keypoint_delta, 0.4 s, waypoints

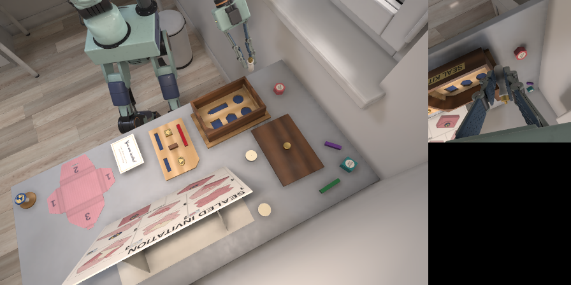R 54 624 559, 34 82 -45, 91 -17 38, 19. Base. Camera 748, -9 92 39, 100 9 0

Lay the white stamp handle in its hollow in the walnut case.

R478483446498526566485520538
